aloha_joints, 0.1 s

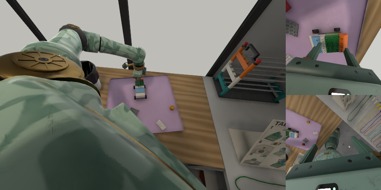R joints 128 34 -97 105 -98 116 -148, 391 -130 521, 0 0 -100, 0 -100 0, 110. L joints 64 68 -90 92 96 -74 -6, 410 437 125, 2 2 -100, 81 59 3, 72. Torso joints 420. Base. Head 47 56. Camera 89 52 685, 38 41 -83, 73 -68 0
[1.117, 1.194, -1.573, 1.610, 1.668, -1.286, -0.096, 0.66, 2.232, 0.591, -1.696, 1.834, -1.714, 2.029, -2.587, 1.00, 0.420, 0.000, 0.000, 0.000, 0.825, 0.980]

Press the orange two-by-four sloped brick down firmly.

[1.107, 1.188, -1.579, 1.624, 1.647, -1.286, 0.161, 0.66, 2.232, 0.591, -1.696, 1.834, -1.714, 2.029, -2.587, 1.00, 0.420, 0.000, 0.000, 0.000, 0.827, 0.980]
